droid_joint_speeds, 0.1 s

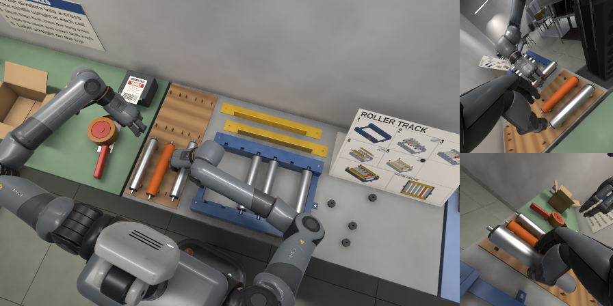R joints 54 21 -72 107 64 -58 -12, 379 180 94, 0 1 -100, -18 98 1, 31, tips 16 25 123, 26 72 124, 6 72 124, -13 41 57. L joints -15 84 18 114 121 -84 -73, 400 383 209, 1 0 -100, 0 100 0, 43, tips 17 -17 124, 26 -76 125, 6 -76 125, -13 -40 66. Torso joints 693. Base. Camera 124 -143 1221, 32 17 -93, 46 -89 -1

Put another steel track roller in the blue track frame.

[-0.13, 0.63, 0.26, 0.31, 0.41, -0.06, -0.42, 0.83, 0.000, -0.010, 0.010, 0.000, 0.010, 0.011, 0.000, 0.000, 0.000, 0.000, 0.000, 0.000, -0.01, 0.00, 0.00, -0.01, 0.00, 0.00, -0.01, 0.55, 0.000, 0.000, 0.000, 0.000, 0.000, 0.000, 0.000, 0.000, 0.000, 0.000, 0.000, 0.000, 0.000, 0.000, 0.000, 0.00]
